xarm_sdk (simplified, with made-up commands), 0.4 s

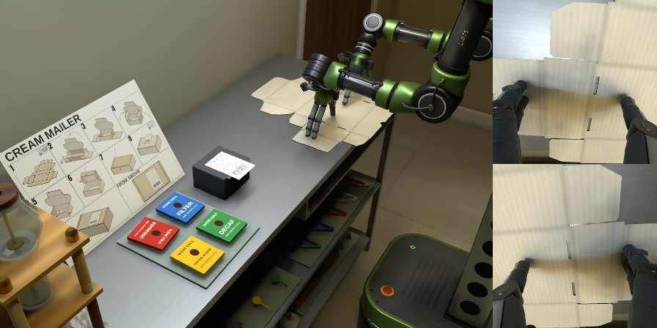R 476 -108 19, 3 4 -100, 0 -100 -4, 126, tips 0 -75 146, 12 74 146, -12 75 146. L 475 135 20, 3 -4 -100, 0 -100 4, 126, tips 0 75 145, 12 -74 147, -12 -74 146. Base. Camera -122 1429 891, 46 -66 -59, -82 -57 0
right.set_servo_cartesian([475.6, -107.7, 19.5, -177.7, -1.8, 0.1])
right.set_gripper_position(850)
right.move_thumb(0.0, -74.9, 145.6)
right.move_index(11.5, 74.3, 146.4)
right.move_middle(-11.5, 75.4, 146.1)
left.set_servo_cartesian([474.9, 135.0, 20.2, 177.6, -2.0, -0.1])
left.set_gripper_position(850)
left.move_thumb(0.0, 75.2, 145.4)
left.move_index(11.5, -74.2, 146.5)
left.move_middle(-11.5, -74.1, 146.5)
base.move(0.0, 0.0, 0.0)

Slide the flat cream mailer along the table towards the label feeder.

right.set_servo_cartesian([445.6, -107.8, 36.2, -177.9, -6.9, -0.4])
right.move_thumb(0.0, -74.8, 145.6)
right.move_index(11.5, 72.6, 147.0)
right.move_middle(-11.5, 69.4, 148.1)
left.set_servo_cartesian([474.3, 135.8, 15.4, 178.6, -2.4, 0.0])
left.move_index(11.5, -74.1, 146.5)
base.move(-0.1, 0.1, 0.0)
